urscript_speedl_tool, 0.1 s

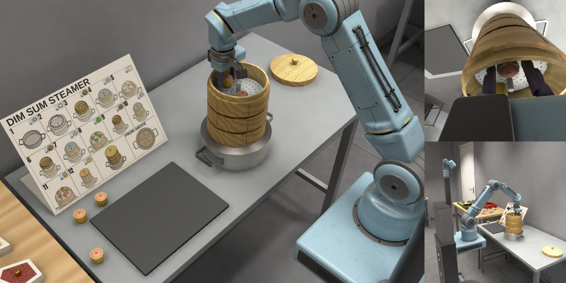R 32 839 1088, 0 100 0, 70 0 72, 41. Base. Camera 1085, 0 70 71, 100 -1 0

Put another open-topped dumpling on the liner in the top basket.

speedl(in_tool([-0.001, 0.000, -0.141, 0.00, 0.00, 0.00]), a=5)
rq_move(109)
set_base([0.000, 0.000, 0.00])
